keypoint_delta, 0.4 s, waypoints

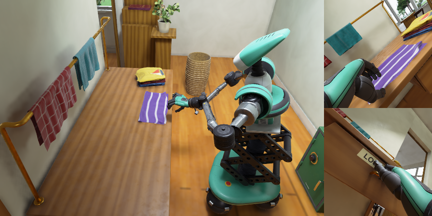R 112 1065 1529, -93 35 8, -35 -94 2, 0, tips 65 96 80, 24 81 105, 5 86 110, -13 78 106, -34 76 109. L 95 873 1192, -45 87 21, 79 49 -37, 31, tips 15 -23 124, 21 -70 125, 4 -70 125, -12 -70 121, -28 -72 109. Base. Camera 1737, 1 59 81, 100 -2 0

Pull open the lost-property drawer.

R502508501503504498502504498t500500500i500500500m500499500r500500500l502494500 L499500500504503499497498502t500500500i500500500m500499500r499500500l500500500 B500500500
